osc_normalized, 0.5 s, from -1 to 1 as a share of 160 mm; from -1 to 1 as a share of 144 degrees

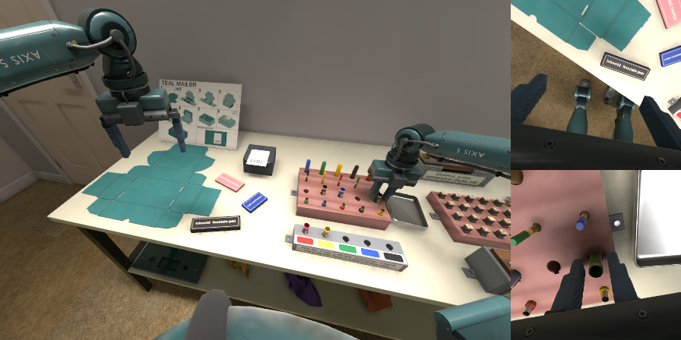R 439 -473 72, 0 0 -100, -39 -92 0, 28. L 506 139 281, 0 0 -100, 0 -100 0, 110. Base. Camera 113 -16 514, 76 -14 -64, -19 -98 0

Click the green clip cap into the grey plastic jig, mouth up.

[0.000, 0.000, 0.000, 0.000, 0.000, 0.000, 1.00, 0.000, 0.000, 0.000, 0.000, 0.000, 0.000, -1.00, 0.000, 0.000, 0.000]
